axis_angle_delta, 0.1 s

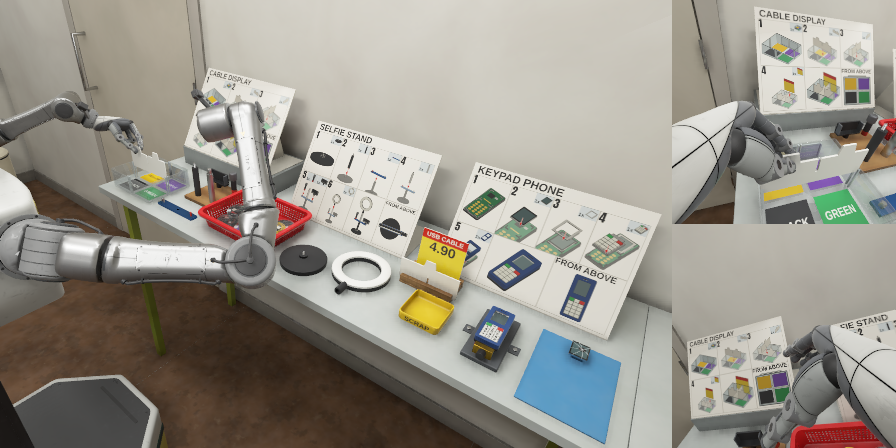R 625 -163 292, 30 77 -56, 95 -23 20, 104, tips 9 -10 133, 25 112 135, 7 113 135, -11 113 131. L 566 269 122, 11 -64 -76, -99 -7 -8, 0, tips 17 -44 135, 26 -58 136, 6 -58 135, -11 -44 64. Base. Camera -152 -1089 705, 70 50 -52, 61 -79 5

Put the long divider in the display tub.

right position: 0.0 0.0 0.0; rotation: 0.09 -0.96 0.27 0.1
left position: 0.1 -0.2 0.6; rotation: 0.99 -0.12 0.00 3.0; thumb: 0.1 -1.6 -0.6; index: -0.2 0.9 -0.3; middle: 0.0 0.5 -0.3; ring: 0.0 -0.1 -0.3
base: 0.0 0.0 0.0
